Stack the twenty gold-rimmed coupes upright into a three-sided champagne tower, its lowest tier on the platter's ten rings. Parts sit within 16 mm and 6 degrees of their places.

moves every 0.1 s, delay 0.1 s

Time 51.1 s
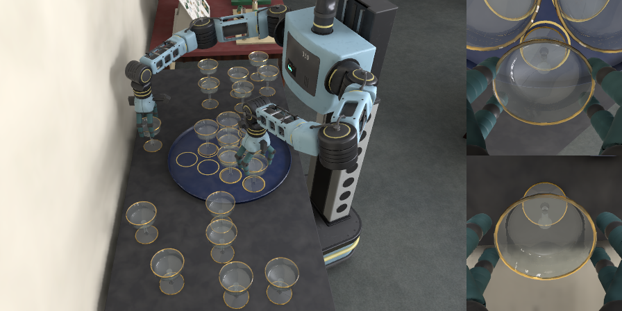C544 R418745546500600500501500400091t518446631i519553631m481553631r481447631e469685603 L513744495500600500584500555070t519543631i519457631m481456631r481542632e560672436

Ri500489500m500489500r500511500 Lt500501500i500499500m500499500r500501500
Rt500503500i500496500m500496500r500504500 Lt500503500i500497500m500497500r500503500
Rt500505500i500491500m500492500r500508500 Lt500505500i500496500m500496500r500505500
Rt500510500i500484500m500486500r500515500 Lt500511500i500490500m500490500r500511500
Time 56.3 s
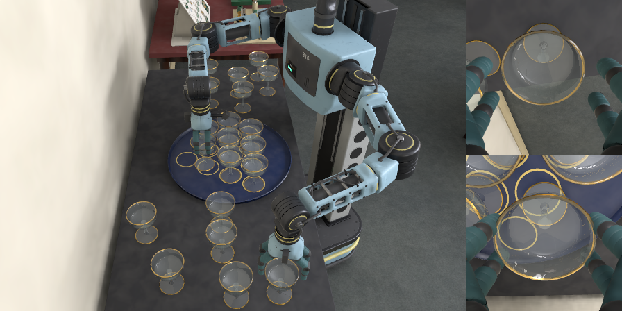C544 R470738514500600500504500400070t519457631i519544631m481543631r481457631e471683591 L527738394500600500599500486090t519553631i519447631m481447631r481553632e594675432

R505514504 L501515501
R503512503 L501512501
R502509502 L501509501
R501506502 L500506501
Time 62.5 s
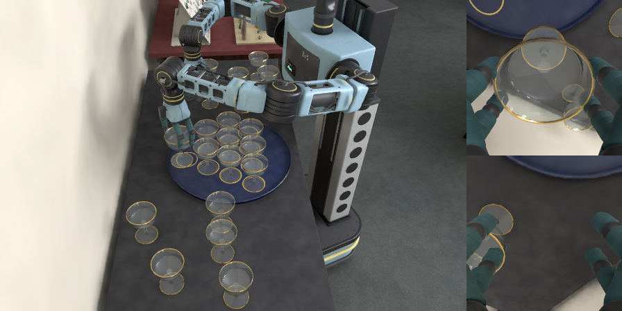C544 R459733586500600500425500434083t519450631i519550631m481549631r481451631e489679657 L455710490500600499556500417071t519544631i519457632m481456632r481543632e528662467

B498517468
B497525455
B497531444
B497536434
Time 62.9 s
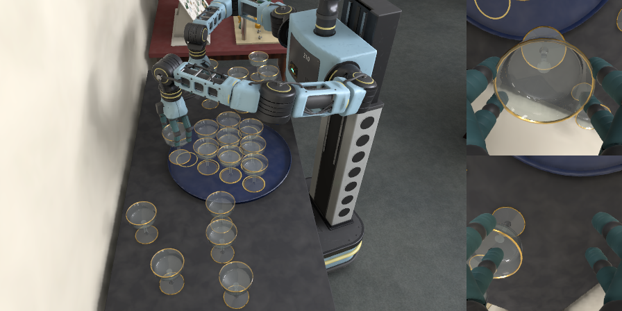C544 R465733590500600500420500440083t519450631i519550631m481549631r481451631e500679658 L452710495500600499549499413071t519544631i519457632m481456632r481543632e524662465

B498540427
B498542423
B498542423
B497541425
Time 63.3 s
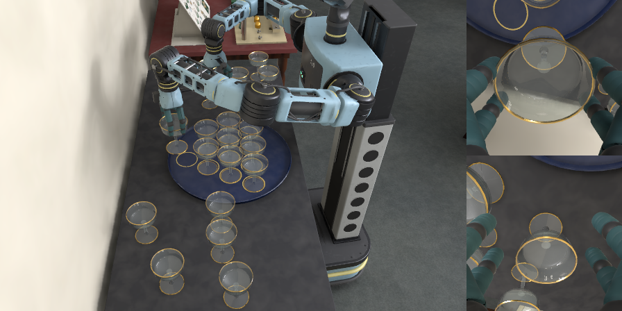C544 R480733598500600500410500457083t519450631i519550631m481549631r481451631e529679657 L449710507500600500530500405071t519544631i519457632m481456632r481543632e512662464

B497538430
B497534437
B498528448
B498522460
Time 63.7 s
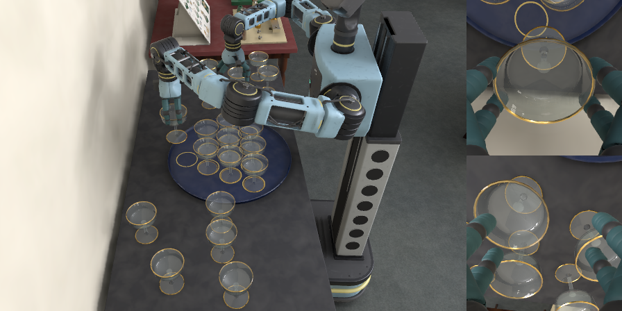C544 R495733602500600500403500474083t519450631i519550631m481549631r481451631e556679651 L448710518500600500512500401071t519544631i519457632m481456632r481543632e501662465

B499514474
B499507488
hold
hold
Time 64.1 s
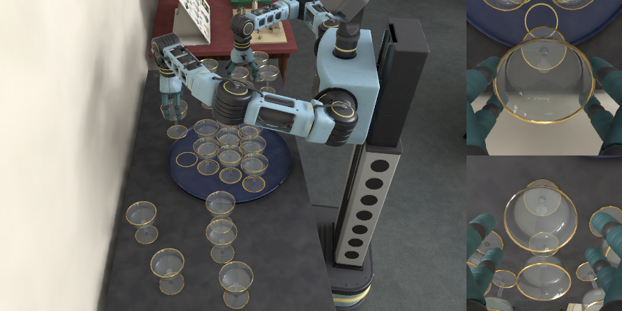C544 R504733603500600500401500485083t519450631i519550631m481549631r481451631e567679646 L448710525500600500502500400071t519544631i519457632m481456632r481543632e496662466

hold
hold
hold
R502501499t500496500i500504500m500504500r500496500 L503505499
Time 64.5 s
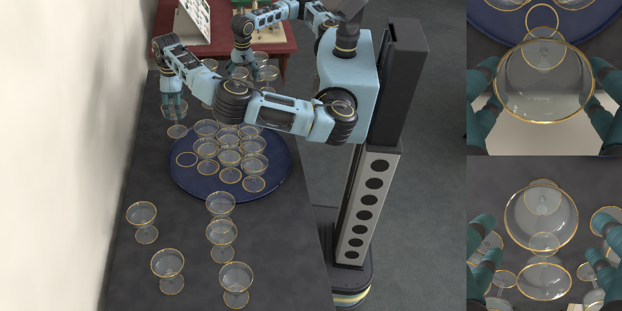C544 R504733604500600500401500485083t519450631i519550631m481549631r481451631e567679646 L448710525500600500502500400071t519544631i519457632m481456632r481543632e497662466

R503504499 L505513500
R504509500t500497500i500503500 L507526500
R504513500 L509537501
R503516500 L511549501
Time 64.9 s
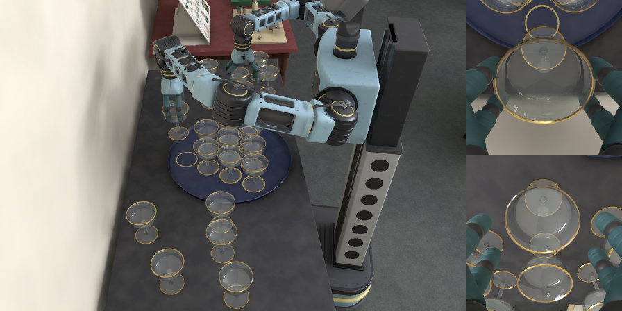C544 R504734604500600500401500485089t519447631i519553631m481552631r481448631e568680646 L449714525500600499502499400071t519544631i519457632m481456632r481543632e496663465

R502516500 L511556501501500500500e497523493
R501516499 L510555501
R501514499 L507548500
R501513499 L505538500
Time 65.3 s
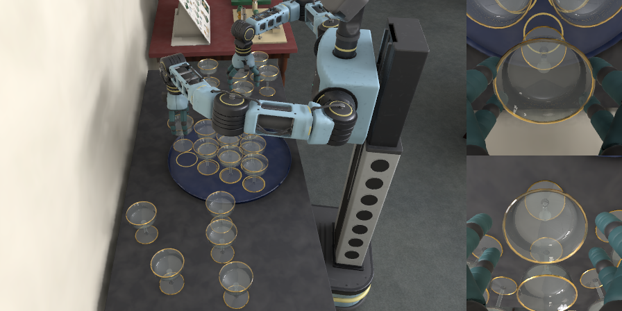C544 R505740604500600500401500485090t519447631i519553631m481553631r481447631e568681646 L451730526500600500502500400071t519544631i519457632m481456632r481543632e495670463

R501511499 L504530499
R501509499 L503522499
R501507499 L502517499
R501505499 L501512499
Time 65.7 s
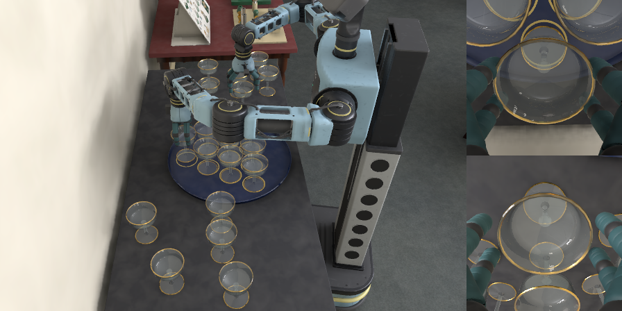C544 R505743604501600500401501485090t519447631i519553631m481553631r481447631e568682646 L452740526500600500502500400071t519544631i519457632m481456632r481543632e495675463

R501504499 L501509499
hold
hold
hold
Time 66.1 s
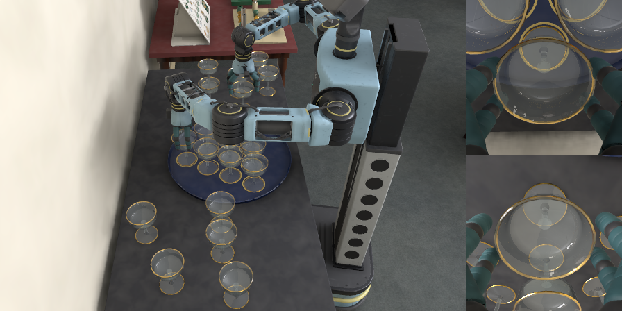C544 R505745604500600500401500485090t519447631i519553631m481553631r481447631e568682646 L453744526500600500502500400071t519544631i519457632m481456632r481543632e495677463

hold
Rt500512500i500489500m500489500r500511500 L501500499t500495500i500506500m500507500r500494500
Lt500501500i500501500m500501500r500501500
Rt500503500i500499500m500498500r500501500 Lt500502500i500498500m500498500r500502500
Rt500502500i500494500m500493500r500505500 Lt500504500i500496500m500496500r500504500
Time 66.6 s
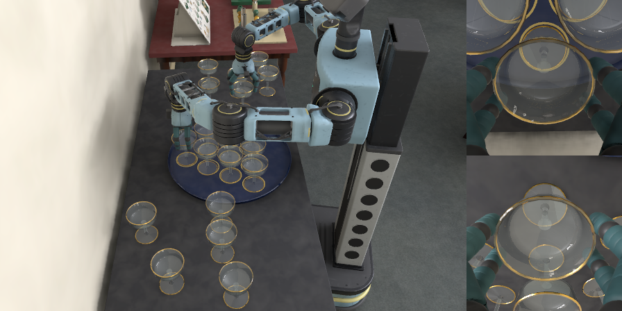C544 R505745604500600500401500485073t519456631i519546631m481545631r481454632e568682646 L453744526500600500502500400073t519545631i519456631m481455632r481544632e495677463

Rt500506500i500488500m500487500r500512500 Lt500508500i500492500m500492500r500508500
Rt500513500i500480499m500480499r500519499 Li500492500m500492500r500508500
Rr500518499 Lm500495500
Rr500518499 Lr500503499
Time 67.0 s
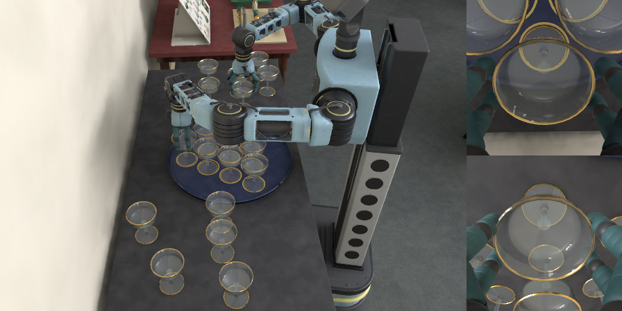C544 R505745604500600500401500485070t519457631i519544631m481543631r481455632e568682646 L453745526500600500502500400088t519553631i519448632m481448632r481551632e495677463

R501497499 L501496499
R501495499 L501490499t499500500
R501490499 L501480497
R501486499 L502469494
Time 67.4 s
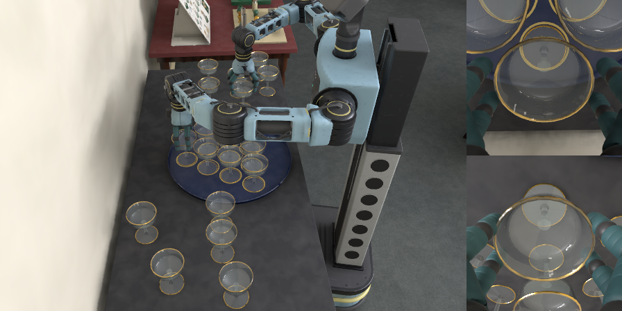C544 R505745604500600500401500485070t519458631i519544631m481543631r481456631e568682646 L453744526500600500502500400090t519553631i519447632m481447632r481553631e495677463

R501480498 L506463482e501481481
R501475497500501501500 L513463465500501500500e504479462
R503472491500504501500 L518470447500502499500e508481446
R505472482500508500500 L522479435500503499500e514486435
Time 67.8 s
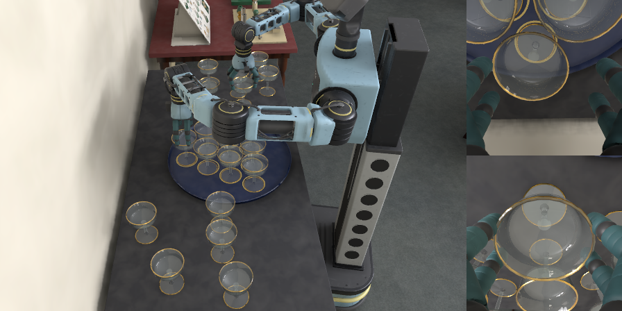C544 R505739604500600500401500485070t519458631i519544631m481543631r481456631e568681646 L454733521499600500502500400090t518553631i519447632m481447632r481553631e495672457

R507476472501513500500 L524487429500504499500
R509482463500516500500 L526493426500504499500
R510488458500517500500 L526496426500504499500
R511494455500518500500 L527498425499504499500
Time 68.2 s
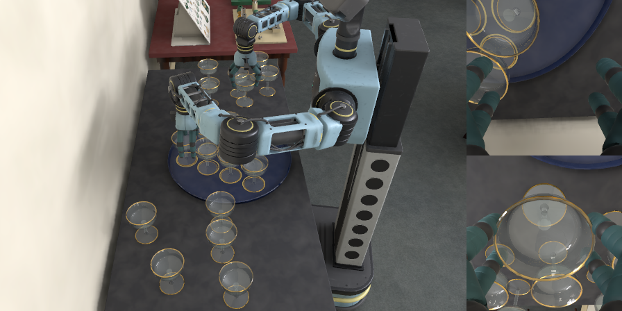C544 R507732595500600500400500498069t519458631i519544631m481543631r481456631e565680646 L461728500499600501498501400090t518553631i519447632m481447632r481553631e500668437

R511500455500518500500 L526499425499504499500
R511505456500518500500e469503489 L526500425499505499500e545505444
R511507458499518500500 L526502426e549505449
R510508462499518500500 L526503426499504499500
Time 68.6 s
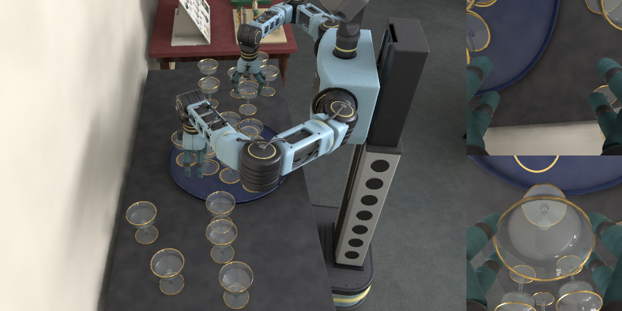C544 R510732582500600501401500517069t519458631i519544631m481543631r481456631e557681643 L469728477499600501493501400090t518553631i519447632m481447632r481553631e512670417

R509507467499519500500 L527504427499504499500
R507506473500519500500 L526504426499505499500
R506504479500517500500 L526504426499505499500
R505503485500513500500 L526505426499505499500
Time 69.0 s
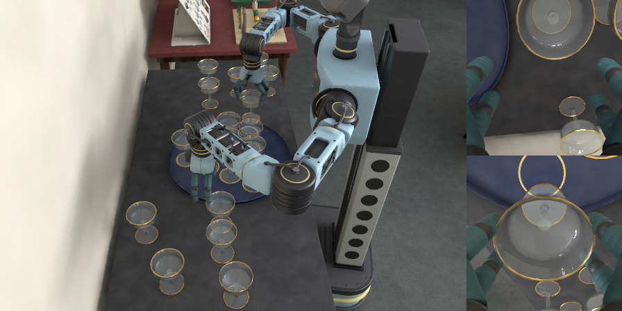C544 R512735572500600500407500536069t519458631i519544631m481543631r481456631e549683639 L476729455499600501489501401090t518553631i519447632m481447632r481553631e530673403

R503502490500509501500 L526505426499504499500
R502501495 L527504427499504499500
L526504426499504500500
L526504426499504500500
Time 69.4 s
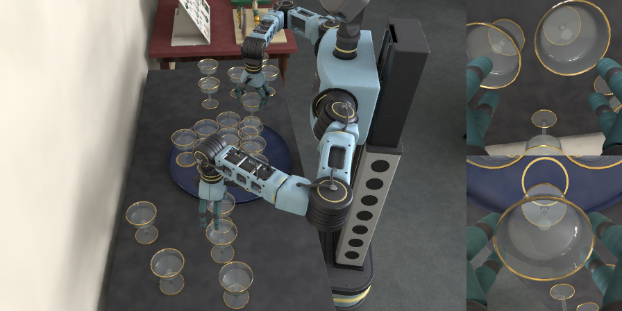C544 R513736568499600501411499545069t519458631i519544631m481543631r481456631e545684637 L484730432500600501484501401090t518553631i519447632m481447632r481553631e548677395

L527505426499504500500
L527505426499504499500e544510500
L526506429499504499500e537510502
L524507435499504499500
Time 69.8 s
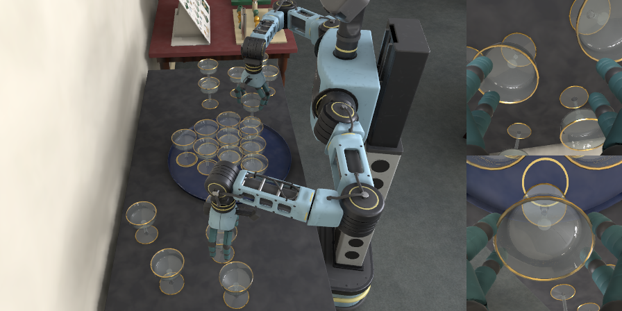C544 R513736568499600501411499546069t519458631i519544631m481543631r481456631e545684637 L491732410500600501480501402090t518553631i519447632m481447632r481553631e565681394

L520508446
L515507459499502500500
L510505473
L506502485
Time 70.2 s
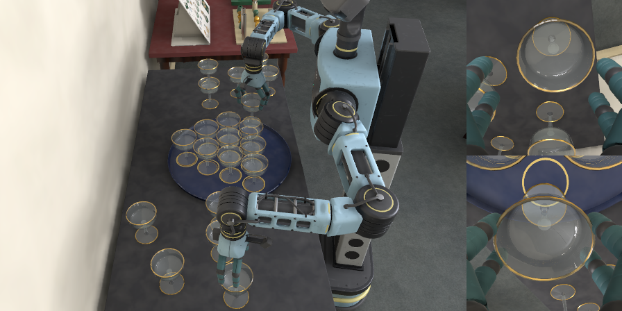C544 R513736568499600501411499546069t519458631i519544631m481543631r481456631e545683637 L496734395500600501477501403090t518553631i519447632m481447632r481553631e573683394

hold
hold
hold
hold
hold
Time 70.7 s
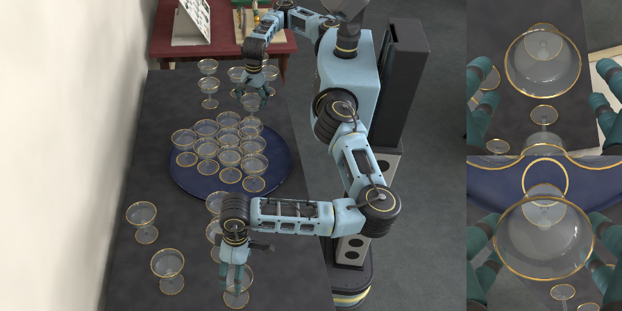C544 R513736568499600501411499545069t519458631i519544631m481543631r481456631e545683637 L498735391500600500476500403090t518553631i519447632m481447632r481553631e574683395

hold
hold
R502500502 L501499502
hold
hold
L501499502
R501499501
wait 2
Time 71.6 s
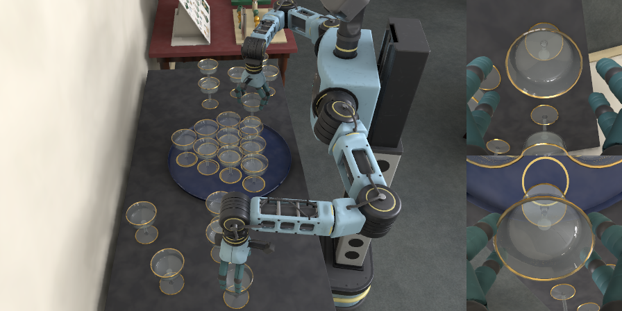C544 R513736569499600501411499545069t519458631i519544631m481543631r481456631e546684638 L498735391500600500476500403090t518553631i519447632m481447632r481553631e574683395

R499501498499500499500 L502503501
R496504494 L502507500
R494508490 L502514500
R493512487 L501518500
R494514489 L501519501
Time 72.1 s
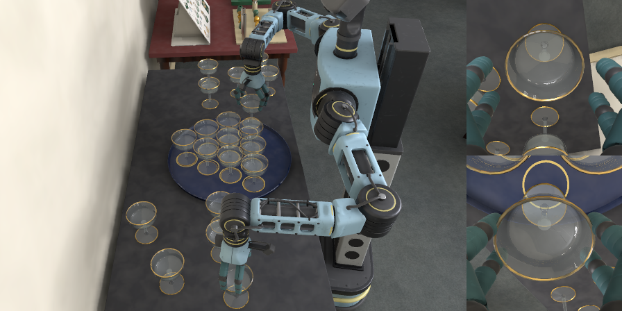C544 R512736568500600500411500545069t519458631i519544631m481543631r481456631e544684637 L498736391500600500476500403090t518553631i519447632m481447632r481553631e574683395

R496515492 L501518501
R498514495 L501515501
R500513498 L501512501
R500510500 L501509501
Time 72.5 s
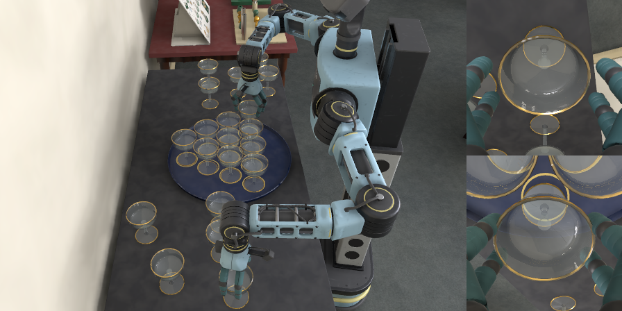C544 R510741564500600500411500545069t519458631i519544631m481543631r481456631e541687634 L498742391500600500476500403090t518553631i519447632m481447632r481553631e574683395

R500507500 L501506500
hold
hold
L501500501
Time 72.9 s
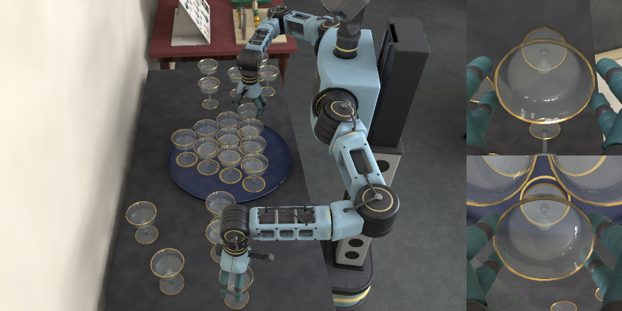C544 R510744564500600500411500545069t519458631i519544631m481543631r481456631e541688634 L498745391500600500476500403090t518553631i519447632m481447632r481553631e574682395

hold
hold
R501500501t500505500i500491500m500491500r500509500 Lt500489500i500510500m500510500r500489500
Rt500499500i500501500m500500499r500499500
Rt500498500i500502500m500502500r500498500 Lt500490499i500510499m500510499r500495500
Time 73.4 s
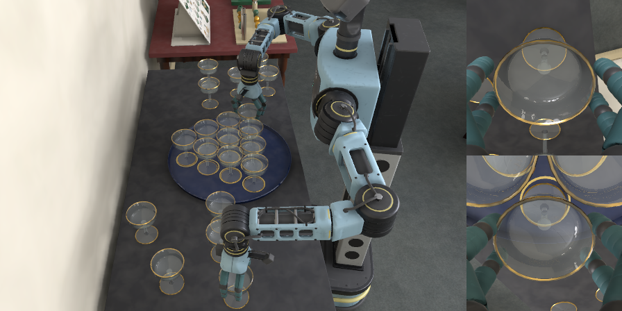C544 R510744564500600500411500545070t519457631i519544631m481543631r481455631e541688634 L498745391500600500476500403081t518548631i519451632m481451632r481549631e574682395

Rt500496500i500504500m500504500r500496500 Lt500501500i500503499m500503499r500495500
Rt500490500i500509500m500509500r500491500 Lt501500500i500499500m500499500r500499500
Ri500509500m500509500 Lt500495500i500505500m500506500r500492500
Rt500494500i500505500m500506500r500495500 Lt500489500i500513500m500513500r500485500
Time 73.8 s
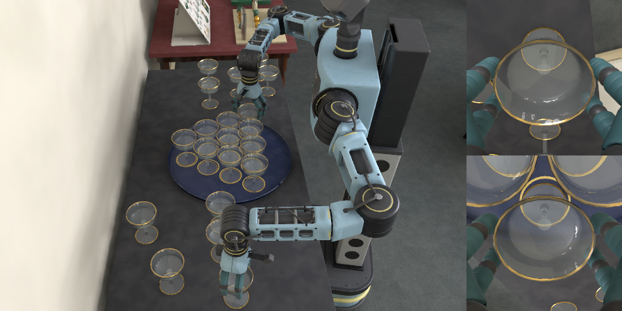C544 R510744564500600500411500545084t519450631i519550632m481549631r481449632e541688634 L498745391500600500476500403074t519545631i519455631m481454631r481545631e574682395

Lt500487499i500519499m500519499r500481499
R501498501 L501495501
R501495501 L501490501e499502500
R501489501 L501479501t500491500i500516500m500516500r500484499e500502500
R501482501 L501466501t500492500i500514500m500515500r500486499e499502500
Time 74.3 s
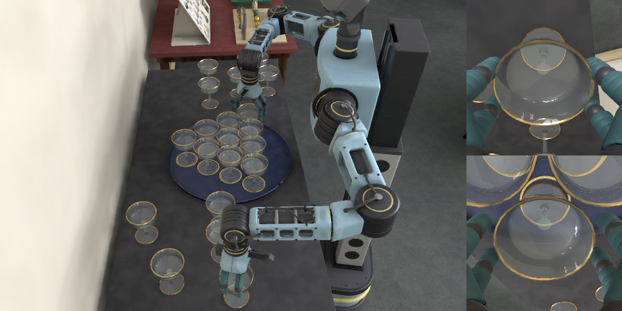C544 R510744564500600500411500545090t519447631i519553632m481553631r481446632e541688634 L498745391500600500476500403069t519542631i519457631m481455631r481542631e574682395

R502475504 L501452504500501500500t499493500i500513500m500514500r500487499e499501500
R502470509 L501440509500502500500t499492500i500514499m500515500e494499499
R503470520500498500500 L501434518500503500500t499491500i500516499m500516500r500485499e491499499
R504473532500497500500 L501433530499503500500t500490500m500517500r500484499e487495498
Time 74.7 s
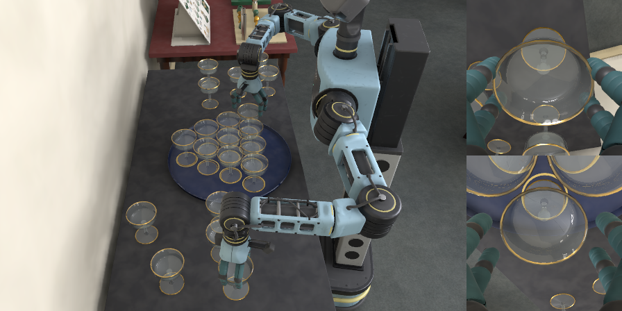C544 R510738564500600500411500545090t519447631i519553632m481553631r481446632e541685635 L498733392500600500476500403069t519542631i519457631m481455631r481542631e574683395

R506479543500496499500 L501440544499504500500i500517499m500517499e486490497
R507485550500496500500 L501452557499504500500r500483499
R508490553500495500500 L501467567500505499500m500518499
R509492554500495500500 L501478573501505499500
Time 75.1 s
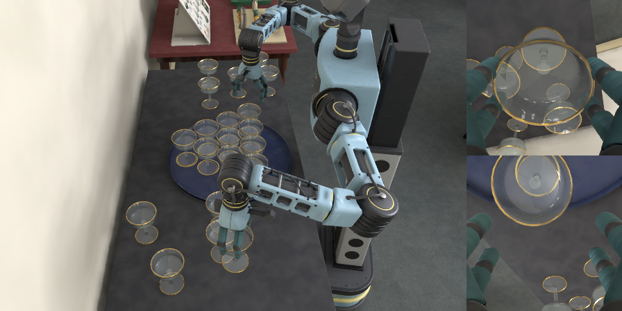C544 R511730575500600499409500542090t519447631i519553632m481553631r481446632e551681641 L498714403499600499472499404069t519542631i519457631m481456631r481542631e571681394

R511496554500495500500 L500486577501505499500
R512498554501495500500 L500491579501505500500
R515501554501495500500 L499494579501505500500
R517503553501495500500 L497497579501505500500
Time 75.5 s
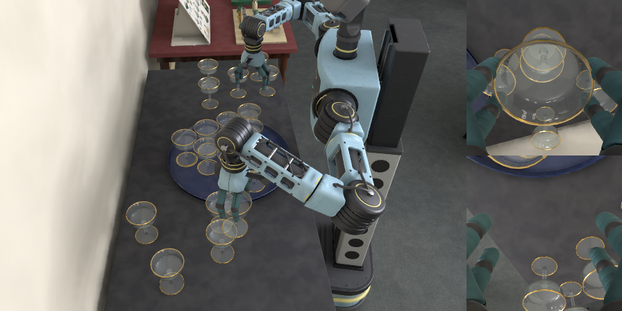C544 R514729592500600499407500537090t519447631i519553632m481553631r481446632e568679646 L497708425500600499467499405069t519542631i519457631m481456631r481542631e562678394

R520505552501495500500 L496499579501505500500
R522506551501495500500 L496501580501505500500e440485516
R524506550501494500500 L499503580501505500500e438481522
R526506549500494500500 L502503579501504500500
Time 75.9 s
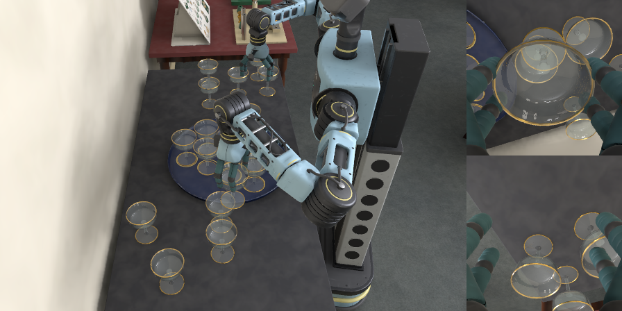C544 R519730608500600499405500532090t519447631i519553632m481553631r481446632e585677648 L496708449500600499462499407069t519542631i519457631m481456631r481542631e545674396

R526506547500495500500 L507502578501504500500
R526507544500495499500e540495490 L512502578501505500500
R523507540501495499500 L517501577501505500500
R519507534501495500500 L521501576501505499500
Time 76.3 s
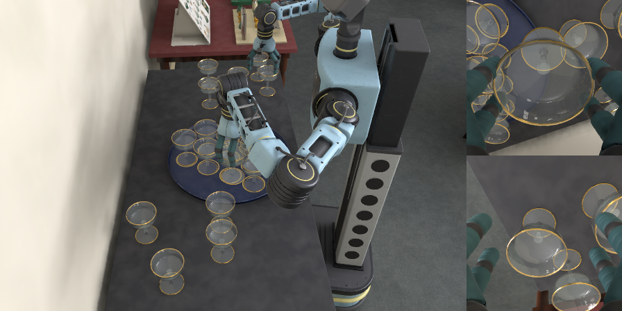C544 R526732623500600499404500527090t519447631i519553632m481553631r481446632e600673645 L496708473500600499458498409069t519542631i519457631m481456631r481542631e527668405

R515506527501496500500 L524501572501505499500
R511505520501497500500 L524501566e459484553
R507503513 L521501555501503500500e469485546
R504502506 L517500542502502500500
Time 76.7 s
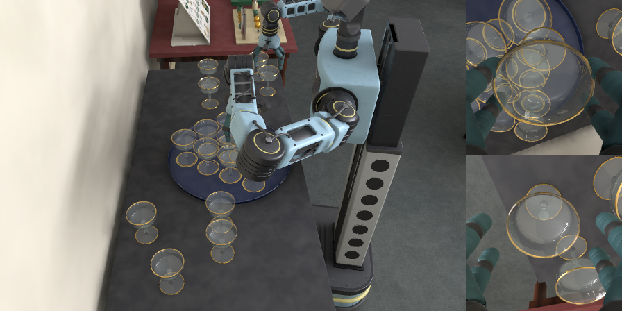C544 R531734632500600499402500522090t519447631i519553632m481553631r481446632e607673643 L502709495500600498454498411069t519542631i519457631m481456631r481542631e511663421

L512500527501502500500
R501500500500500500500 L507500515
R501499499
hold
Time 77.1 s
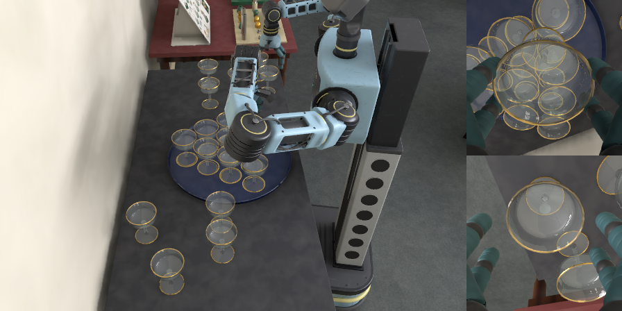C544 R532735634500600500402500521090t519447631i519553632m481553631r481446632e608673642 L506709506500600499452499412069t519542631i519457631m481456631r481542631e505660430

L501500500501500500500
hold
hold
hold
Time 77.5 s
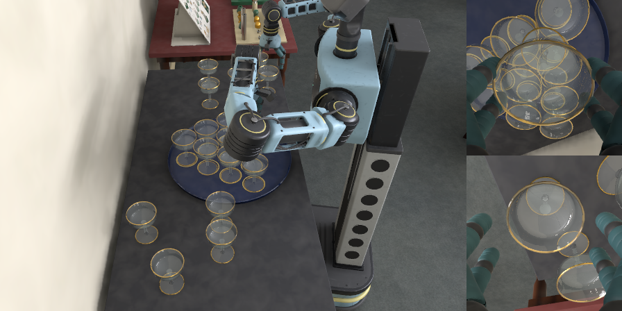C544 R532735634500600500402501521090t519447631i519553632m481553631r481446632e608673642 L506709507500600499452499412069t519542631i519457631m481456631r481542631e505660431

hold
R500499498 L501500497
R500499497
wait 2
R501499499
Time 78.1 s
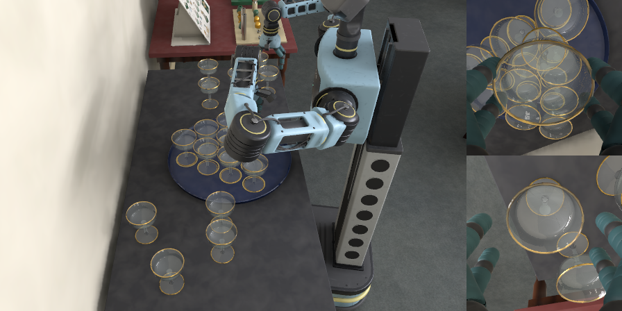C544 R532735634500600500402501521090t519447631i519553632m481553631r481446632e608673642 L506709506500600499452499412069t519542631i519457631m481456631r481542631e505660430

L501499499
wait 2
R501503499 L501502499
R501507499 L501506498
R501513499 L501511498501500500500
R501517499501500501500 L501514497
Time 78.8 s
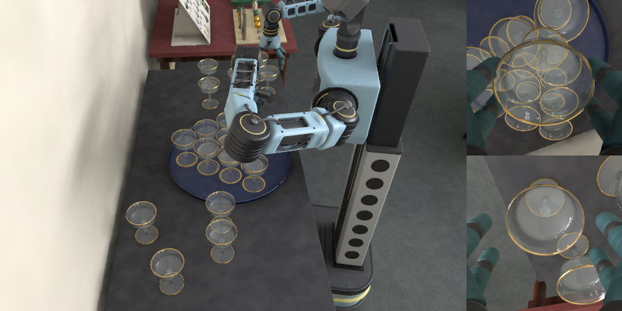C544 R532736634500600500402500521090t519447631i519553632m481553631r481446632e608672642 L506710506500600499452499412069t519542631i519457631m481456631r481542631e505661430

R501518498 L501515497
R501518498 L501514498
R501515498 L501512499
R501512499 L501510499
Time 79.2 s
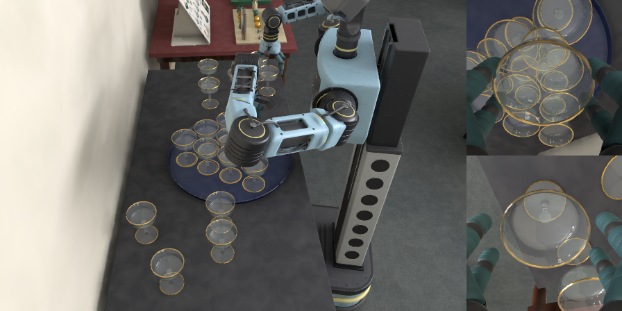C544 R532741634500600500402500521090t519447631i519553632m481553631r481446632e607672642 L506714506500600500452500412069t519542631i519457631m481456631r481542631e505663429

R501509499 L501507499
R500507499 L501505499
hold
hold
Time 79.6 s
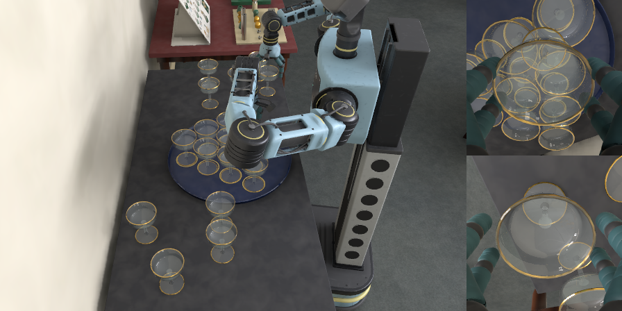C544 R532745633500600500402500521090t519447631i519553632m481553631r481446632e606672643 L506717506500600500452500412069t519542631i519457631m481456631r481542631e505664429

R501500500
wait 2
R501499499
Rt500505500i500496500m500494500r500505500 Lt500492500i500512500m500513500r500488500
Rt500511500i500490500m500488500r500511500 Lt500497500i500504500m500504500r500496500
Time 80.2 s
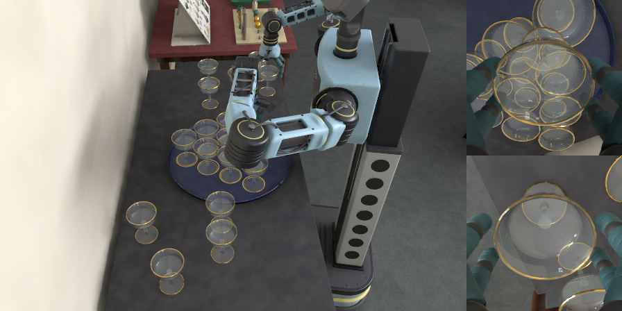C544 R532745634500600500402500521090t519447631i519553632m481553631r481446632e606672643 L506717506500600500452500412069t519542631i519457631m481456631r481542631e504664429

Rt500511500i500490500 Lt500501500i500499500m500499500r500501500
Rt500501500i500498500m500497500r500502500 Lt500503500i500497500m500497500r500503500
Rt500503500i500493500m500492500r500506500 Lt500505500i500495500m500495500r500505500
Rt500508500i500487500m500486500r500512500 Lt500511500i500490500m500490500r500511500
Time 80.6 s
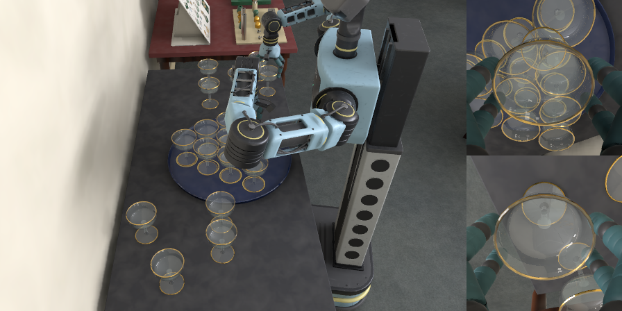C544 R532745634500600500402500521075t519454631i519546632m481545631r481455632e606672643 L506717506500600500452500412074t519545631i519454631m481453631r481545631e504664429

Rt500510499i500484499m500483499r500516499 Lt500509500i500492500m500492500r500509500
L500500499t499505500i500495500m500497500r500506500
R501498499t500509500
R501493499 L501497499
